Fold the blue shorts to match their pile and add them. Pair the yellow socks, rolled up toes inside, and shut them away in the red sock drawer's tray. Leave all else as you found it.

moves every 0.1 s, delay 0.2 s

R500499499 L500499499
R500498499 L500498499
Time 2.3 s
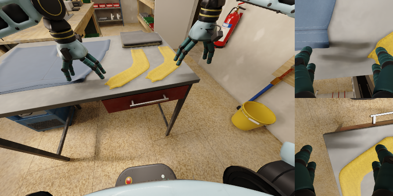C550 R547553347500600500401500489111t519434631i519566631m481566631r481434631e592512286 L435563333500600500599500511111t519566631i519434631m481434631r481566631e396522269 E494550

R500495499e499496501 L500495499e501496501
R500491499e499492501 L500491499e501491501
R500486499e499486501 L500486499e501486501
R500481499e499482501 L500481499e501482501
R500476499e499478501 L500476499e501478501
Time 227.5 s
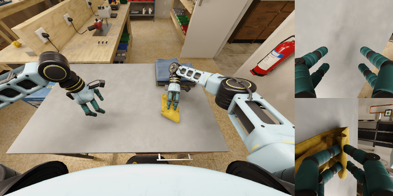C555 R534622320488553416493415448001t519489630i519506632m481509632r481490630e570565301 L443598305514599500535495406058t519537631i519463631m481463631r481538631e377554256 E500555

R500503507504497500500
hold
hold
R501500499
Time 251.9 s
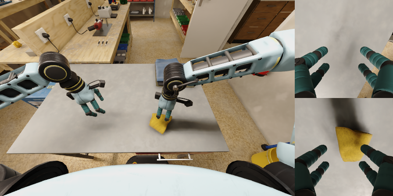C555 R520606304500600502468502405060t519462631i519538631m481539631r481462631e589520290 L443598305514599500535495406058t519537631i519463631m481463631r481538631e377555257 E500555

hold
R501499499
hold
Rt500494500i500506500m500506500r500494500
R500500499t500482500i500518500m500518500r500482500
R500501498t500474500i500526500m500526500r500474500
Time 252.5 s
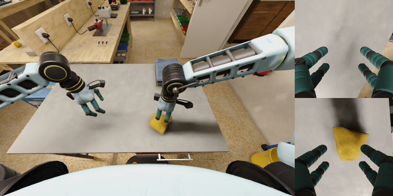C555 R520604302501600503468503405060t519462631i519538631m481539631r481462631e588518289 L443598305514599500535495406058t519537631i519463631m481463631r481538631e377555256 E500555

R500502498500501500500t500481500i500522500r500478500
R500502498t500489499i500513499m500513499
R499502498500502500500m500505499
R499503497500502501500
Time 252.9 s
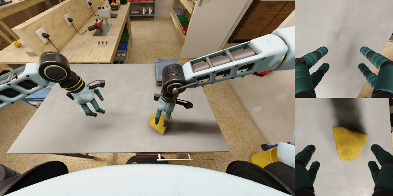C555 R520605302501600503468503405107t519437632i519561632m481561632r481439632e588518289 L443598305514599500535495406058t519537631i519463631m481463631r481538631e377555256 E500555

R499504497500502501500
R499505497499502501500
R498507497499503500500
R498508496499503500500
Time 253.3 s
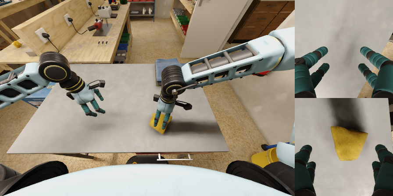C555 R519606301501600503466503406111t519434631i519566631m481566631r481434631e587519290 L443598305514599500535495406058t519537631i519463631m481463631r481538631e377555256 E500555

R498510496500503500500
R498511496500503501500
R498513496499504501500
R499515497499504501500
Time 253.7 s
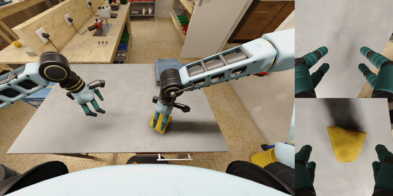C555 R518609300501600502463502407111t519434631i519566631m481566631r481434631e586520291 L443598305514599500535495406058t519537631i519463631m481463631r481538631e377555256 E500555

R499516497499504500500
R499517497499503500500e492504505
R499517497500503500500e493505505
R500516498500502501500e494507505
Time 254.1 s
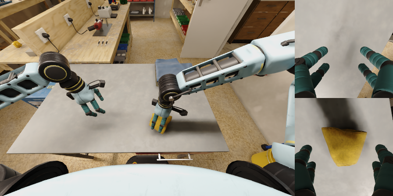C555 R517614299500600501459501409111t519434631i519566631m481566631r481434631e584522293 L443598305514599500535495406058t519537631i519463631m481463631r481538631e377555256 E500555

R500517498e495509506
R501518498e494509506
R501518498
R500517498
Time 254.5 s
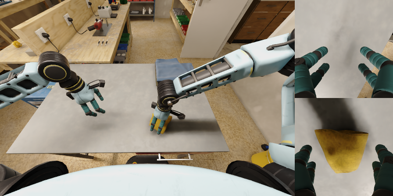C555 R517620299500600500456500410111t519434631i519566631m481566631r481434631e582524295 L443598305514599500535495406058t519537631i519463631m481463631r481538631e377554256 E500555

R500515498
R500514499
R501512499
R501510499
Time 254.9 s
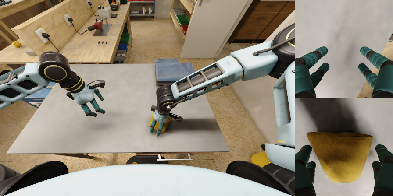C555 R517626298500600500456500410111t519434631i519566631m481566631r481434631e579527297 L443598305514599500535495406058t519537631i519463631m481463631r481538631e377555256 E500555

R501509499
R501508499
R501505499
hold
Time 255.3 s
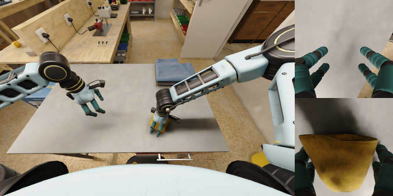C555 R517630298500600500456500410111t519434631i519566631m481566631r481434631e578529298 L443598305514599500535495406058t519537631i519463631m481463631r481538631e377555256 E500555

hold
Rt500506500i500494500m500494500r500506500
Rt500512500i500488500m500488500r500512500
Rt500512500i500488500m500488500
Rt500511500i500489500m500488500r500511500
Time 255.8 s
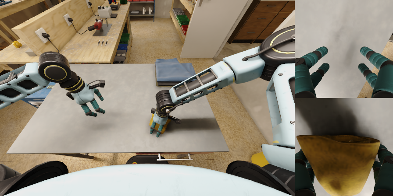C555 R517631298500600500456500410111t519435631i519565631m481565631r481435631e578530298 L443598305514599500535495406058t519537631i519463631m481463631r481538631e377555256 E500555

Rt500512500i500489500m500488500r500511500
Rt500512500i500489500m500488500r500511500
Rt500512500i500488500m500488500r500511500
Rt500512500i500489500m500488500r500511500
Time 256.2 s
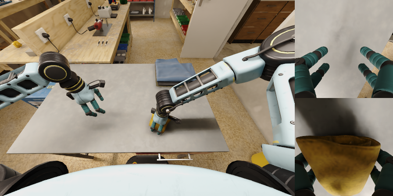C555 R517631298500600500456500410084t519450631i519551631m481550631r481448631e578530298 L443598305514599500535495406058t519537631i519463631m481463631r481538631e377555256 E500555

Rt500512500i500488500m500488500r500511500
Rt500512500i500488500m500488500r500511500
Rt500512500i500488500m500488500r500511500
Rt500505500i500488500m500488500r500512500
